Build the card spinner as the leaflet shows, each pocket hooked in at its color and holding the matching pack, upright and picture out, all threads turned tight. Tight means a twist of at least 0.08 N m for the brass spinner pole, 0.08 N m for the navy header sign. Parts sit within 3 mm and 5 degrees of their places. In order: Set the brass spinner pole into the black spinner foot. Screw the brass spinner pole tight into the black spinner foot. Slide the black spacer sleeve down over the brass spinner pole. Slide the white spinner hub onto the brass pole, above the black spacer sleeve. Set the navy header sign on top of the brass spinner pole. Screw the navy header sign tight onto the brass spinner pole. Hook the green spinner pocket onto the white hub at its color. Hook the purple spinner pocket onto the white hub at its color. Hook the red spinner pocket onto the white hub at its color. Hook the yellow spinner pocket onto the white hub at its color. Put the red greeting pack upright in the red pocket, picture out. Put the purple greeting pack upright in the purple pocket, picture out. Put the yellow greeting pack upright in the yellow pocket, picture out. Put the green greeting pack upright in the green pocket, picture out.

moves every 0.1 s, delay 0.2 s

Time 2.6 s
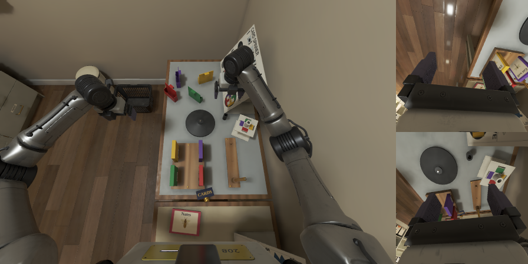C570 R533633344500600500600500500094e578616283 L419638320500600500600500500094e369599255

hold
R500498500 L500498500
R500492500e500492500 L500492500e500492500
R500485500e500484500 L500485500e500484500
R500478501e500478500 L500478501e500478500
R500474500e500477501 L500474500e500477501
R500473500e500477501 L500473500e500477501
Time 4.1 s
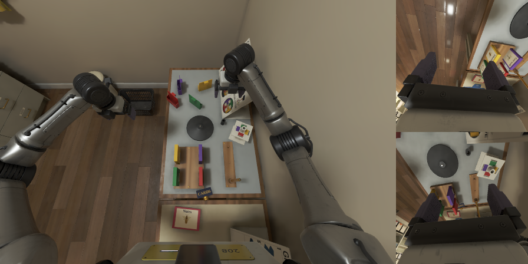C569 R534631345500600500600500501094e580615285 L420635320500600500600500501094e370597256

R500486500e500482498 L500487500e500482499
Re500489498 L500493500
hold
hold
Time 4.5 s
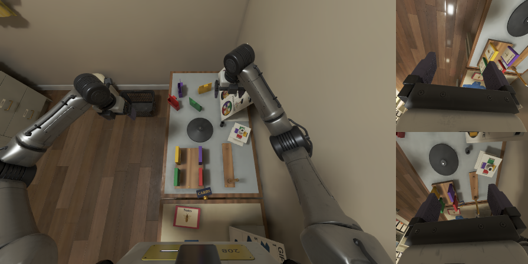C569 R533630345500600500600500501094e579614284 L419635320500600500600500501094e369596255

hold
hold
hold
B496500500
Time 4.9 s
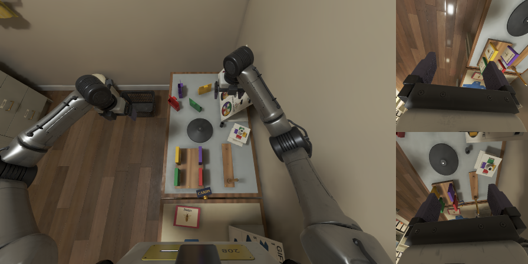C570 R534635343500600500600500499094e578618281 L419640320500600500600500499094e368600256

B487500500
B476500500
B465500501
B456500501
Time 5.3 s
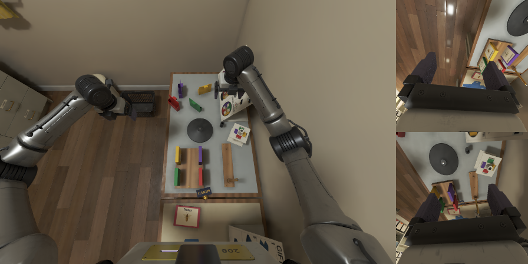C569 R533639346500600500600500501094e578623284 L418644321500600500600500501094e369605256

B448500501
B442500500
B436500500
B432500501
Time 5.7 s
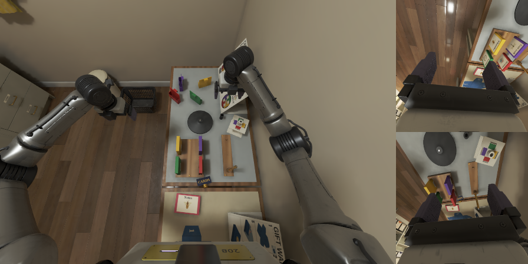C569 R533634343500600500600500500094e578617281 L419638319500600500600500500094e369599255

B429500501
B429500501
B429500501
B432500501
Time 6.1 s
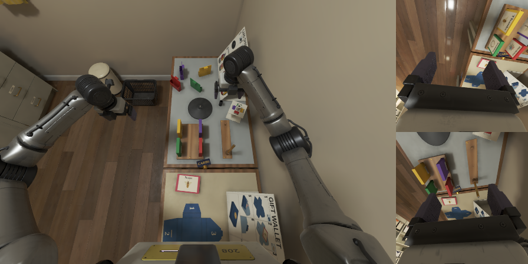C569 R536630342500600500600500501094e581613281 L421634317500600500600500501094e372595252

B435500501
B441500501
B448500501
B457500500
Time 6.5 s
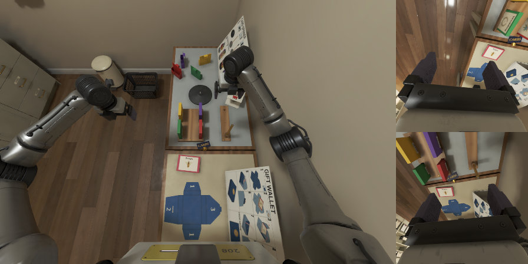C569 R536632340500600500600500500094e581615279 L422636316500600500600500500094e372597252

B466500500
B475500500
B485500500
hold
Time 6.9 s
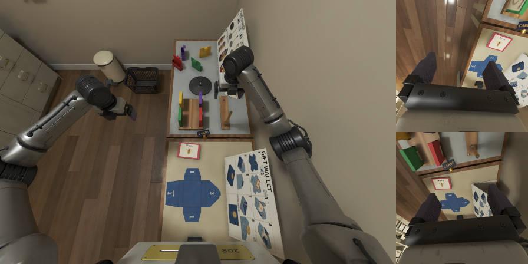C570 R532634342500600500600500501094e577617281 L417639316500600500600500501094e368599252

hold
hold
hold
hold
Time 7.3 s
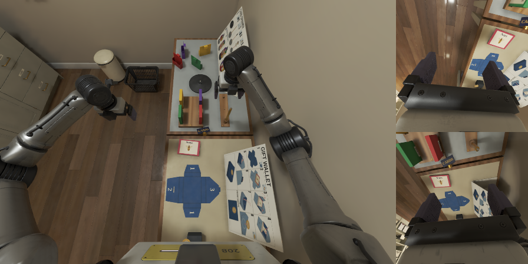C569 R535635345500600500600500500094e580618284 L421639321500600500600500500094e370600257

hold
R502505501500503500500
R505512503500506500460e506500498
R509522505500511500460e512498498
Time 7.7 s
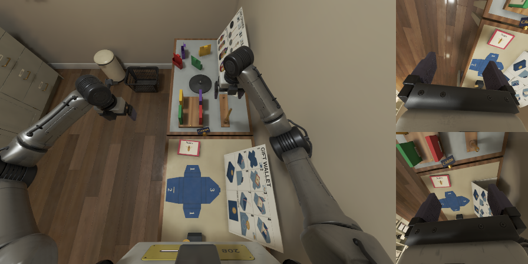C570 R533635343500600500600500499094e578618282 L418639320500600500600500500094e368600256

R513530507500516500460e516497498
R516540509500521500500e513502495
R519547511500525500460e506508492
R521550511500527500462
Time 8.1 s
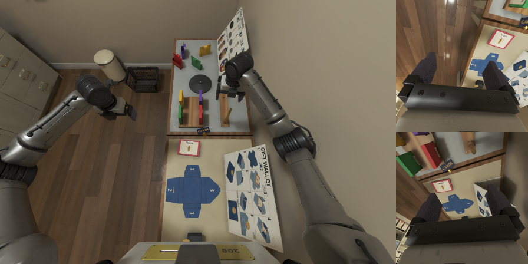C570 R536643345500600500599500485087e582618281 L418639320500600500600500499094e368600256

R521550510500526500500
R516543509501522500500
R512535508501517500500
R508524505501511500500
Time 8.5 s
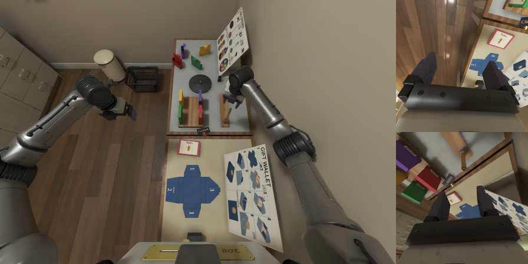C570 R544663350500600499587499450051e582622278 L418639320500600500600500499094e368600256

R505514503500506500500
R502506502500503500500
hold
hold
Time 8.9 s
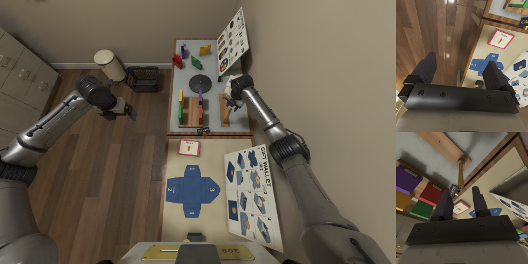C570 R548674352500600500576500435040e579624277 L418639320500600500600500500094e368600256

hold
R499505500
R499512500
R499521501
R499527501
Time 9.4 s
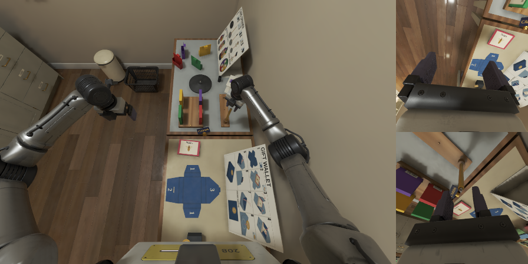C570 R548675352500600500576500435040e579624277 L418639320500600500600500500094e368600256

R499530501
R499528500
R500521500
R500513500
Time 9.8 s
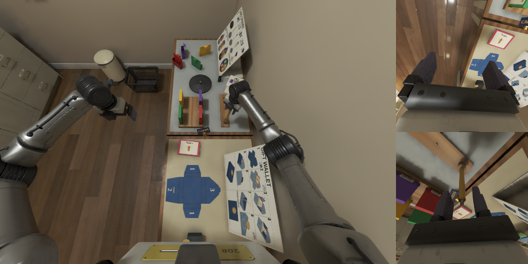C570 R548685353500600500576500435040e574626277 L418639320500600500600500500094e368600256

R500507500
hold
R501500500
R501499500500499500460
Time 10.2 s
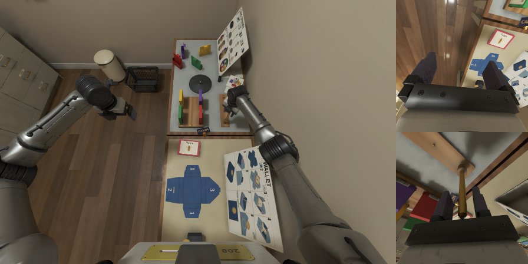C570 R548692353500600500576500435040e571626277 L418639320500600500600500499094e368600256

hold
R500500500500500500500
hold
hold
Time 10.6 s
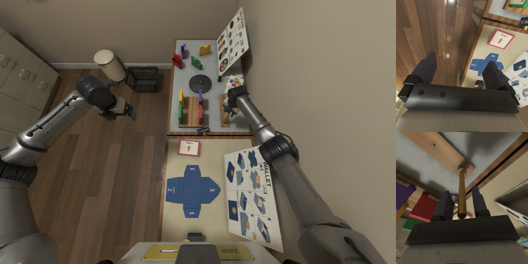C570 R548692353500600500576500435034e571626277 L418639320500600500600500499094e368600256

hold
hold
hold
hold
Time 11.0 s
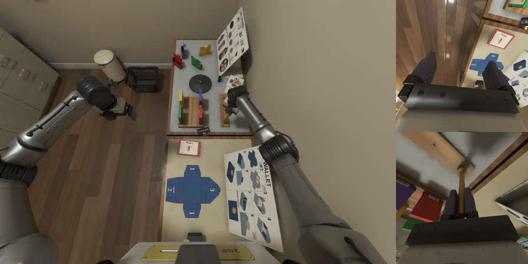C570 R548692353500600500576500435013e571626277 L418639320500600500600500500094e368600256

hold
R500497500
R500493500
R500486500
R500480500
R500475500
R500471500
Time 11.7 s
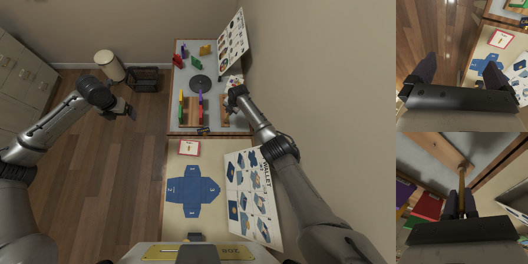C570 R548689353500600500576500435014e573626277 L418639320500600500600500499094e368600256

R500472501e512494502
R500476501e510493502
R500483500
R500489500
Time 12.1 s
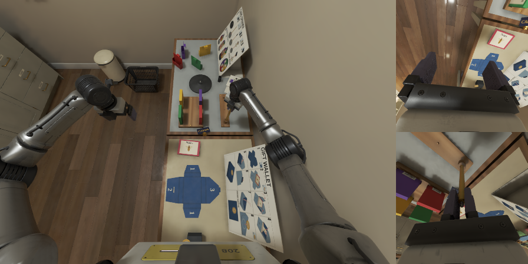C570 R548678353500600500576500435013e577625277 L418639320500600500600500499094e368600256

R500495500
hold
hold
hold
